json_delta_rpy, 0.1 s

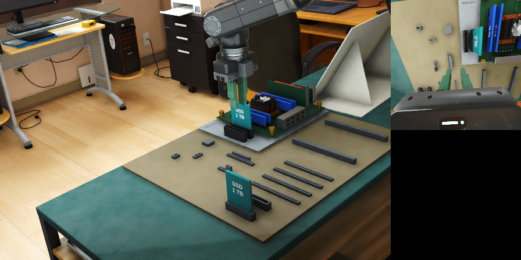R 620 95 159, 0 -1 -100, -1 -100 1, 22. Base. Camera -230 970 670, 69 -58 -43, -68 -73 -10

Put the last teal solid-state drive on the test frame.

{"arm": {"position": {"x": -15.9, "y": 17.8, "z": 0.1}}}
